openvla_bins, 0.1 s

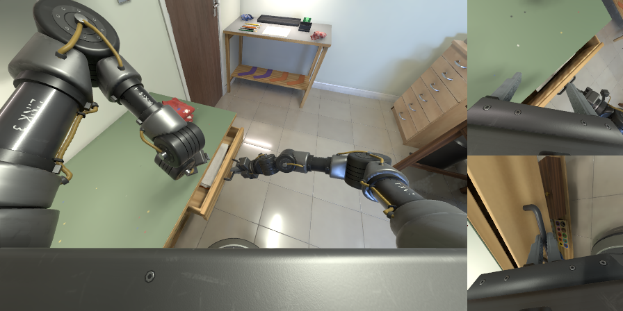R 2 77 791, -70 19 69, 63 62 47, 10. L -148 25 605, 0 5 100, 94 -34 1, 90. Base. Head 0 54. Camera 1383, 0 -58 -81

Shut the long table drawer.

121 126 129 128 128 128 1 128 128 128 128 128 128 209 128 128 128 128 128
